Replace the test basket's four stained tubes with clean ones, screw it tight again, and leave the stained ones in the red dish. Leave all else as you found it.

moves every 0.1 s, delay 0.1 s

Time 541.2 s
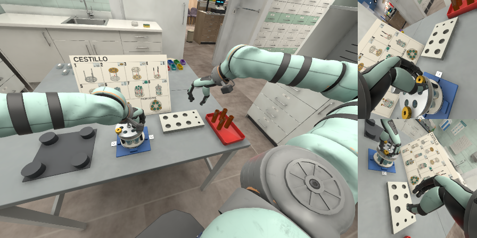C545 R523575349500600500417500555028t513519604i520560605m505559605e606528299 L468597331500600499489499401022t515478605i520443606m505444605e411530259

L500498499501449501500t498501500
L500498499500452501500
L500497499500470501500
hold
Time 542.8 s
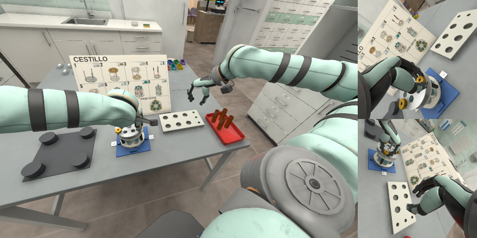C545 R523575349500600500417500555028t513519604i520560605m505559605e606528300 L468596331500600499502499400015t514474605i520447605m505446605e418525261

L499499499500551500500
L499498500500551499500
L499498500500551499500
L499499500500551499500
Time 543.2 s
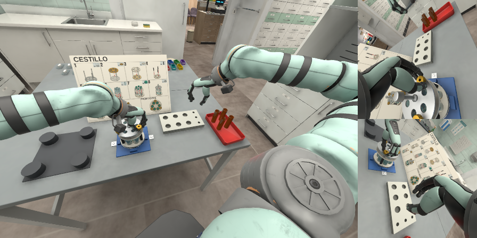C545 R523575349500600500417500555028t513519604i520560605m505559605e606528300 L468596331499600499432498426015t514474605i520447605m505446605e407539258

L500499500500548498500
L500498499500530498500
L500498499501511499500
hold
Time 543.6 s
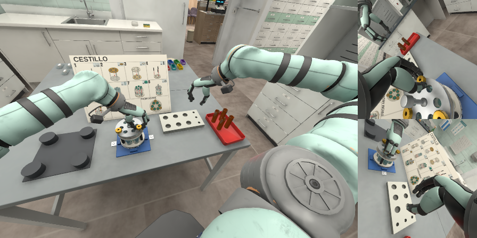C545 R523575349500600500417500555028t513519604i520560605m505559605e606528299 L468596331500600500404500473015t514474605i520447605m505447605e412553262

hold
hold
L501499499499499500500t499494498i500503499m500502499
L501499499499495500500t500499500i500501500m500501500
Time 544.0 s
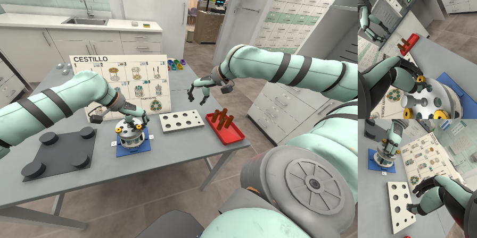C545 R523575349500600500417500555028t513519604i520560605m505559605e606528300 L468596331500600500404500474015t514474605i520447605m505446605e412553262

L500498499500477501500t500501500i500499500m500499500
L500498499500459501500t500501500i500498500m500498500
L500498498501451500500t500501500i500497500m500497500e488461491
L501498497501450499500t500501500
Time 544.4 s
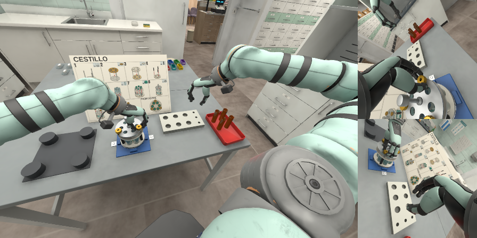C545 R523575349500600500417500555028t513519604i520560605m505559605e606528299 L468597331499600499424499435020t514477605i520445605m505445605e408548259

L501498497500450499500m500499500
L501498498500450500500
L501498499501449500500
L500498500501449500500t499501500e544474512
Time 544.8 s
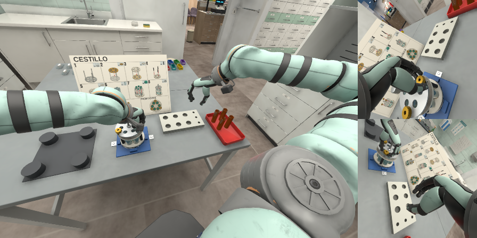C545 R523575349500600500417500555028t513519604i520560605m505559605e606528299 L468597331500600499489499401022t514478605i520443605m505443605e412528259

L500498500500449501500
L500497499500452501500
L501498498501470501500
L501498498
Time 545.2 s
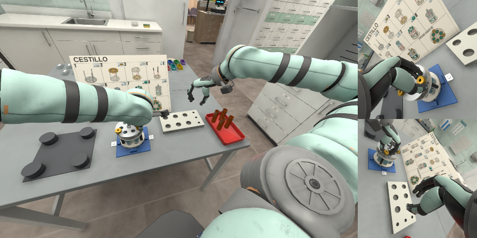C545 R523575349500600500417500555028t513519604i520560605m505559605e606528299 L468596331501600500556500417023t513478605i520443605m505443605e431519263

hold
hold
hold
hold
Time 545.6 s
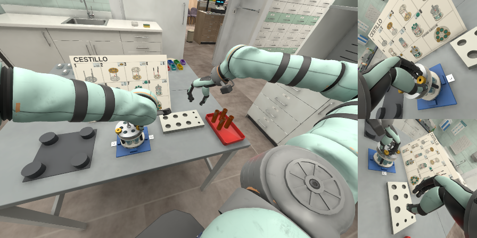C545 R523575349500600500417500555028t513519604i520560605m505559605e606528300 L468596331500600500559500420023t513478605i520443605m505443605e435518264

Lt499494500i500506500m500504501
hold
Lt500497500i499502500m500502500
Lt500495498i499501499m500502498
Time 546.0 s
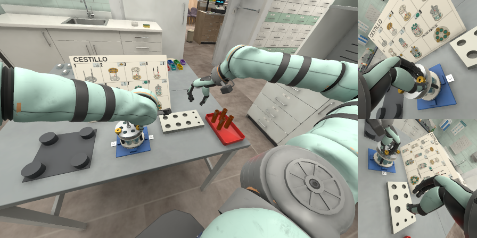C545 R523575349500600500417500555028t513519604i520560605m505559605e606528299 L468596331500600500559500419017t513476605i520447606m505445606e434518264

L499499498t501491497i499502499m500503498
L499499498500504500500t501490497i499504499m500504498
L499498498500521500500t500490497i499504499
L499498499499538500500t500489497i499505498m500506498
L498498499500546500500
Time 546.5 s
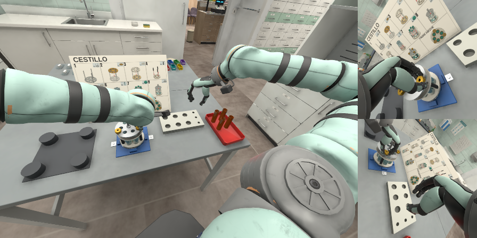C545 R523575349500600500417500555028t513519604i520560605m505559605e605528299 L468597331500600500548500412015t514474604i520447605m505445605e430519263

L498498498500548499500
L499498498500548499500e465524490
L499499499500548499500
L499498500501548499500
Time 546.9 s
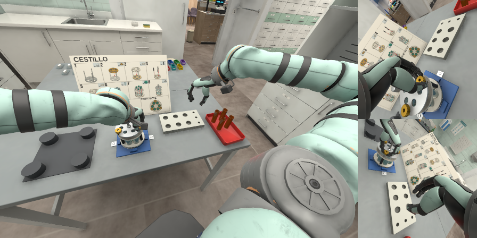C545 R523575349500600500417500555028t513519604i520560605m505559605e606528299 L468596331499600499479499402015t515474605i520447605m505446605e413528259

L499498500501545499500t498489496
L499498500501528499500
L500498500501510499500t496489496i500504499m500504498
hold
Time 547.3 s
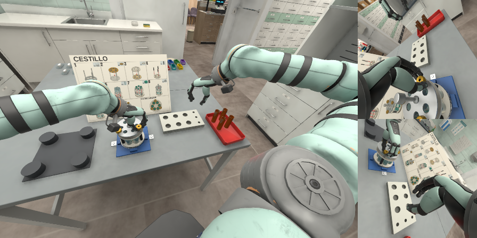C545 R523574349500600500417500555028t513519604i520560605m505559605e606528299 L468596331499600500428500431015t515474604i520447605m505447605e406542258

L500498499
hold
Lt498494498i500503499m500502499
L500498499500499500500t501499500i500501500m500501500
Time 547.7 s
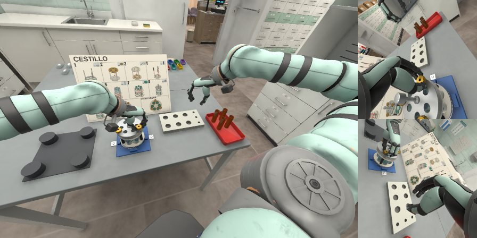C545 R523574349500600500417500555028t513519604i520560605m505559605e606528299 L468596331500600500427500432015t513474604i520447605m505447605e406543258

L500498499500490500500t501501500i500499500m500499500
L500498499500473500500t501501500i500498500m500498500
L501498498500462500500t500501500i500498500m500498500
L501498498500458500500
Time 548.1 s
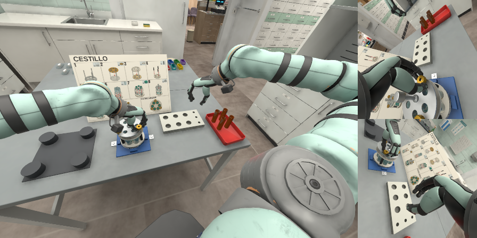C545 R523574349500600500417500555028t513519604i520560605m505559605e606528299 L468596331500600500442500419019t514477605i521446605m505446605e407536258

L501498498500457500500
L500498498500457500500
L501498499500457500500
L501498499500457501500t500501500
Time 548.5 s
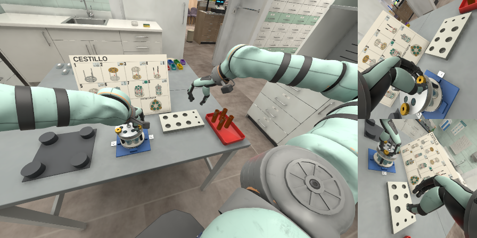C545 R523574349500600500417500555028t513519604i520560605m505559605e606528299 L468596331500600499502499400020t514477605i521445605m505444605e418522260

L500498498501465501500t499501500i499499500m500499500
L500498498501482501500
hold
hold
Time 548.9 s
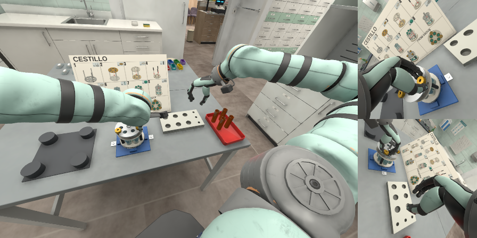C545 R523575349500600500417500555028t513519604i520560605m505559605e606528299 L468596331500600501548500412022t514478605i520444605m505444605e431518263

L500499498
hold
Lt499497500i500501500m500501500
Lt499494500i500504500m500504500
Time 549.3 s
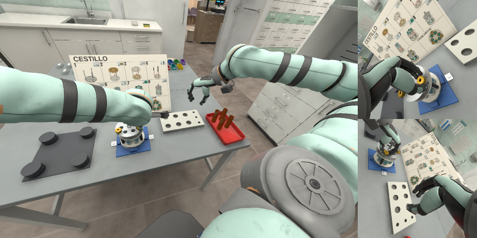C545 R523574349500600500417500555028t513519604i520560605m505559605e606528299 L468596331500600500548500412022t513478605i520444605m505443605e432518263

hold
Lt500499499i501500500m500499500
Lt501495498i500500499m500501499
Lt501491497i499502499m500503498
L499499498500503500500t501489497i499504499m500504499
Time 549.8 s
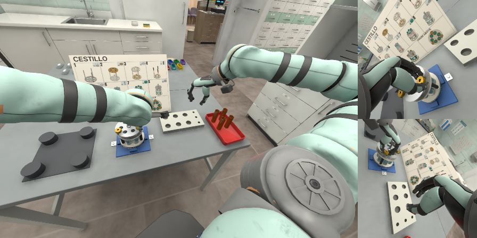C545 R523574349500600500417500555028t513519604i520560605m505559605e606528299 L468596331500600500548500412018t513476604i520446605m505445605e432518263

L499498498500517500500
L499498499500533500500e469510494
L498498499500542500500m500505498
L498498499500544499500t498491497
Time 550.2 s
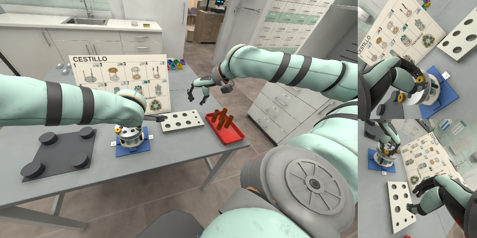C545 R523575349500600500417500555028t513519604i520560605m505559605e605528300 L468596331500600500524500403015t515474604i520447605m505446605e424520261

L499499499500544499500
L499499499500543499500
L500498499501543499500
L500498499501542499500t496491497m500503499
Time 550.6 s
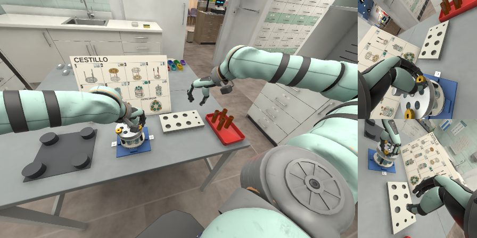C545 R523575349500600500417500555028t513519604i520560605m505559605e606528300 L468597331499600499460499408015t516474604i520446605m505446604e410530258

L500498499501528499500
hold
Lt495491497
hold
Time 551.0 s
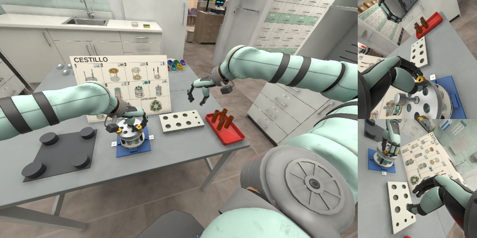C545 R523575349500600500417500555028t513519604i520560605m505559605e606528300 L468597331500600500427500432015t516474604i520447605m505446604e406542258

L499498500500502500500
L499498500500509500500t494491497
L499498500500516500500
L499498500500513500500
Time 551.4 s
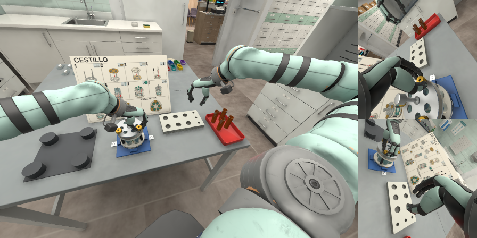C545 R523575349500600500417500555028t513519604i520560605m505559605e606528300 L468597331500600500423500436015t516474604i520447605m505446604e406544259

L500499500500506500500
hold
L499498499
L500499499
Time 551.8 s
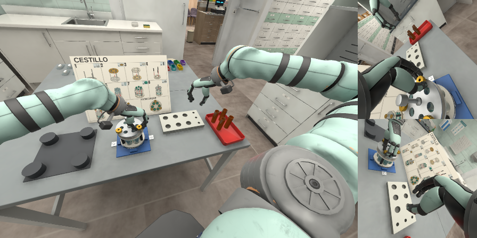C545 R523575349500600500417500555028t513519604i520560605m505559605e606528300 L468597331500600500416500446015t516474604i520447605m505446604e407547259

L500499499
hold
hold
L500498500500499500500t494492498m500503499
L499498500500495500500t497497499i500501500m500501500
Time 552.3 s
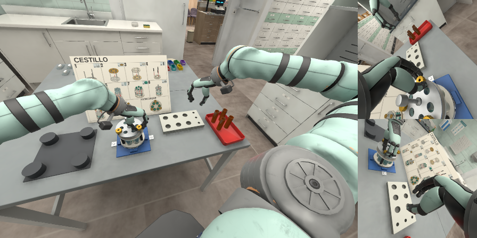C545 R523575349500600500417500555028t513519604i520560605m505559605e606528300 L468597331500600500416500446015t515474604i520447605m505446604e407547259

L499498500501478500500t500501500i500499500m500499500
L499499499501461500500
L500498498500453500500i500499500m500499500
L501498498500452500500t500499500
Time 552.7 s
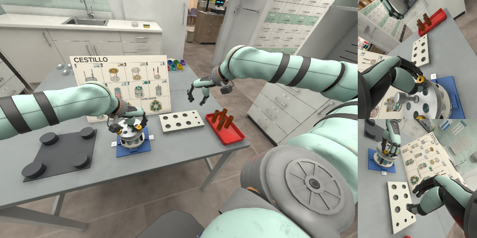C545 R523575349500600500417500555028t513519604i520560605m505559605e606528300 L468597331500600500438500422018t516476604i520446605m505445605e407538258

L501498499500452500500
L501498499501451500500
L500497499501451501500
L500497499500454501500t500499499e549484511
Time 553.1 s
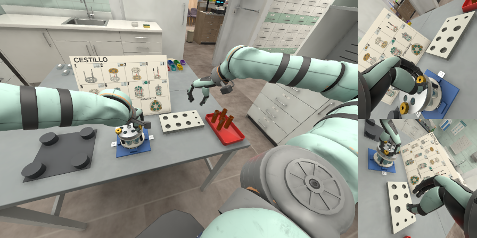C545 R523575349500600500417500555028t513519604i520560605m505559605e606528300 L468597331501600499507499400019t515476604i520445605m505445605e420521260

L501498498500472501500t500498499
L501498498500490501500
hold
hold
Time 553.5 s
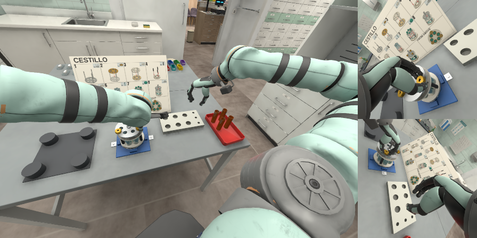C545 R522575349500600500417500555028t513519604i520560605m505559605e605528300 L467597331500600500548500412019t515476604i520445605m505444605e432517263

hold
hold
Lt497502500i500504500m500504500
Lt497502501
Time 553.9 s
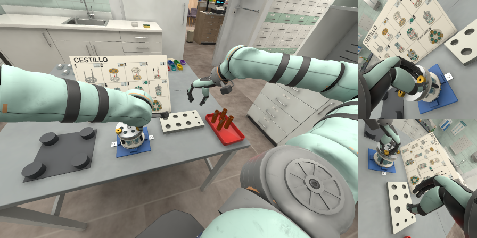C545 R523575349500600500417500555028t513519604i520560605m505559605e606528300 L468597331500600500548500412019t515476604i520445605m505444605e433517263

Lt498501500i500499500m500499500
Lt500496499i499500499m500500499
L500499498500501500500t500491498i499502499m500502499
L500498498501504500500t501490498i499504499m500504499
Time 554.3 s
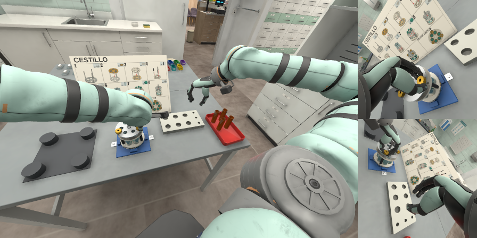C545 R523575349500600500417500555028t513519604i520560605m505559605e606528300 L468597331500600500548500412019t513477604i520446605m505445605e433517263

L500498498501519500500t500495499i500502499m500502499
L499499499500535500500i500503499m500503499
L499499499500541499500
L498499498500543499500t499494499
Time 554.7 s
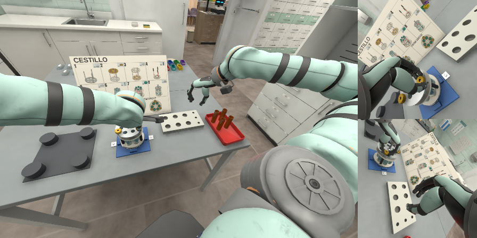C545 R522575349500600500417500555028t513519604i520560605m505559605e605528300 L468597331500600500522500402016t514475604i520447604m505446605e424519261

L498499498500544500500t497493498m500503499
L499499499500543500500t497492498i499504500m500504499
L500499499500543499500i499505499
L499498499500541499500
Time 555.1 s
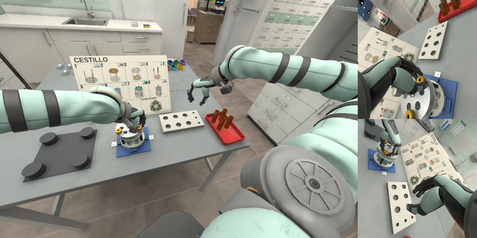C545 R523575349500600500417500555028t513519604i520560605m505559605e606528300 L468597331499600500458499409015t515474604i520447605m505446604e410530258

L499498500500526499500t496492498i500503499
L500499499
L500499498500501499500
hold
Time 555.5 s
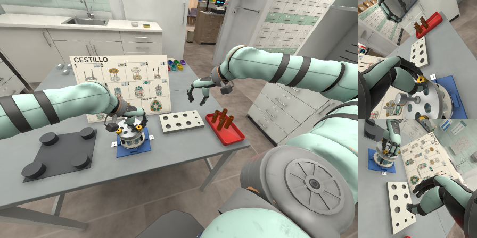C545 R523575349500600500417500555028t513519604i520560605m505559605e606528299 L468597331500600500427500432016t515475604i520447605m505447605e407541258

L500498499500502500500
L500499499500510500500t496492497m500502499
L500499499500516500500
L500499499500512500500
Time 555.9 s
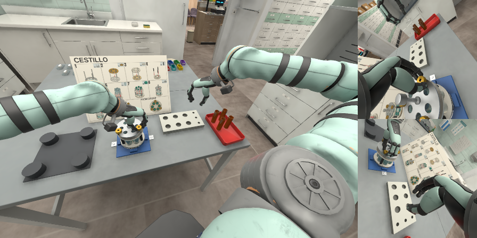C545 R523575349500600500417500555028t513519604i520560605m505559605e606528300 L468597331500600500422500437015t515475604i520447605m505447605e407543259

hold
hold
hold
L500498499500511500500
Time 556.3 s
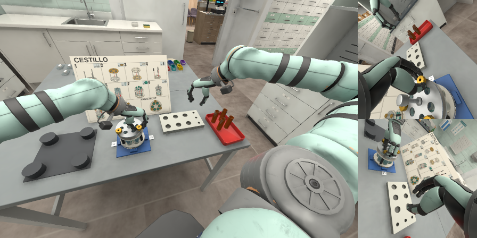C545 R523575349500600500417500555028t513519604i520560605m505559605e606528300 L468597331500600500416500445016t513475604i520447605m505447604e407546259

L500498499500520500500
L500499499501515499500
hold
L500498498500501500500
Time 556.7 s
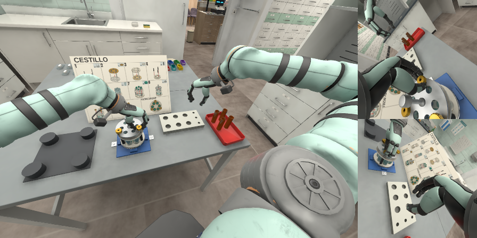C545 R523575349500600500417500555028t513519604i520560605m505559605e606528300 L468597331500600500407500462015t513475604i520447605m505447604e410550261

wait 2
Lt498493498
Lt499498500i500501500m500501500
Lt500501500i500499500m500499500
Lt500501500i500499500m500498500
Lt500502500i500498500m500498500
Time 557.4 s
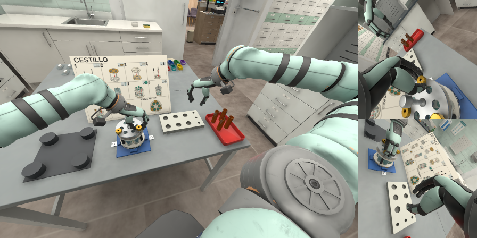C545 R523575349500600500417500555028t513519604i520560605m505559605e606528299 L468597331500600500407500463018t513476604i520446605m505446605e410550261

Lt500502500i500497500m500497500
Lt500502500i500497500
Li500497500m500497500
Lt500502500
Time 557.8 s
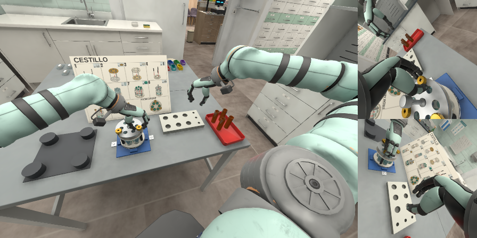C545 R523575349500600500417500555028t513519604i520560605m505559605e606528300 L468597331500600500407500463024t513479604i520442605m505443605e410550261

Li500498500m500498500
L500497498
L501490498
L503481498
L506471497e504480502
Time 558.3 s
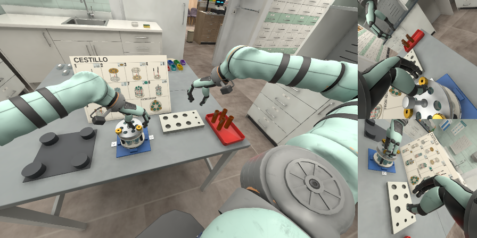C545 R523575349500600500417500555028t513519604i520560605m505559605e606528299 L468594331501600500407501463027t513480604i520440605m505441605e410549261

L507465495500498501500t500501500
L493469492500491500500
L475477489500483500500
L460486488500477500500m500499501
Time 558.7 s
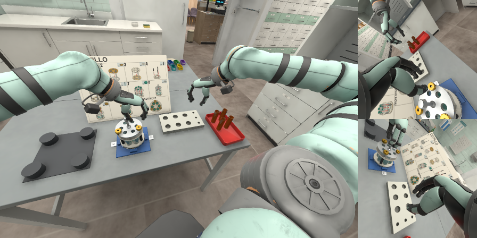C545 R523575349500600500417500555028t513519604i520560605m505559605e605528299 L466581329500600500411500454027t513481604i520440605m505441605e408540259

L451493487500474499500
L449495487500473499500
L449495487499473500500
L449495487499473501500e482478468
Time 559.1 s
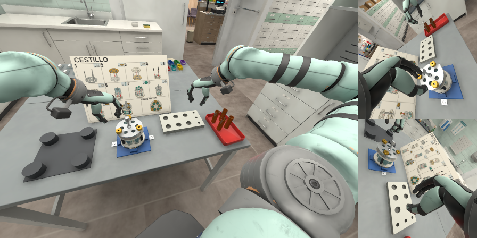C545 R523575349500600500417500555028t513519604i520560605m505559605e606528300 L446579324501600501436501423028t513481604i520440605m505440606e394532246

L449495487500472501500
L449494487500472500500
L449495487500473500500
L449495487499473500500
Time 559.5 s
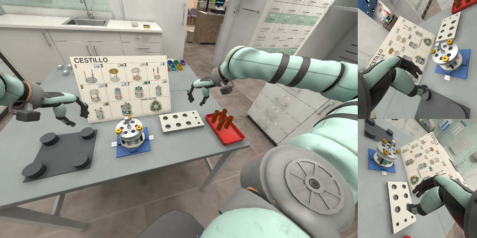C545 R523575349500600500417500555028t513519604i520560605m505559605e606528300 L423577320500600501474501403028t513481604i520440605m505440606e387524232

L450495487499473500500
L452495488500474501500
L457496489500477501500
L468496492500483501500
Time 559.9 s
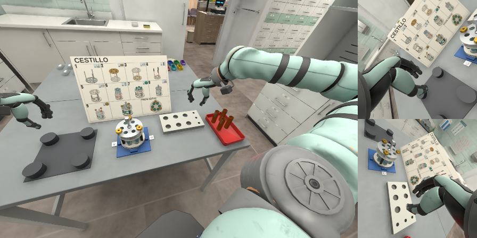C545 R523575349500600500417500555028t513519604i520560605m505559605e606528300 L401576315501600500514500401028t513481604i520440605m505440606e384520222

L478496494500488501500
L489498496
L497499498
hold
